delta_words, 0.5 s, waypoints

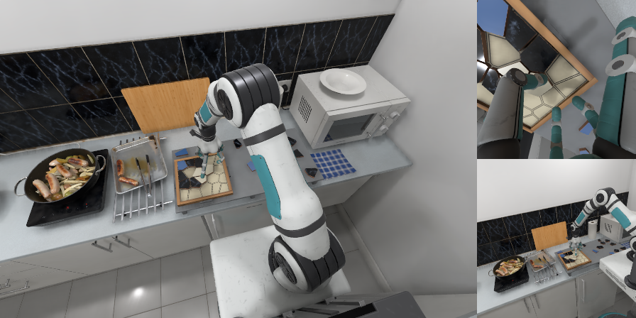R -127 773 566, 0 100 0, 100 0 4, 58, tips 0 -37 146, 113 -37 129, 22 30 146, -21 30 147, -113 -37 129. Base. Camera 898, 0 81 59, 100 0 0

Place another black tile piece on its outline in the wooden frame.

R right 117 down 10 away 122 ccw 7t500500500i500500500m500500500r499500499l501501501 B500500500
